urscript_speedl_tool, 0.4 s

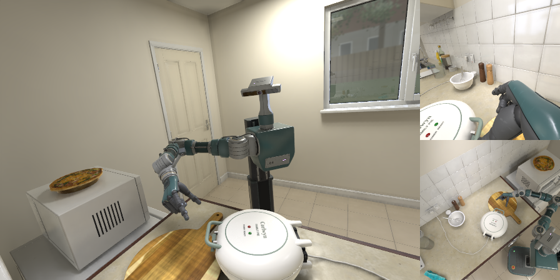R -109 367 561, 64 71 -30, -24 -19 -95, 72, tips 15 -12 123, 15 106 124, 6 44 75, -10 40 66, -21 39 60. Camera 586, -3 25 97, 99 14 0

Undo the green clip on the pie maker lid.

speedl(in_tool([-0.070, -0.078, 0.004, 0.18, 0.10, 0.36]), a=5)
rq_move(64)
set_thumb([0.000, 0.000, 0.000])
set_index([0.000, 0.000, 0.000])
set_middle([0.000, 0.000, 0.000])
set_ring([0.000, 0.000, 0.000])
set_little([0.000, 0.000, 0.000])
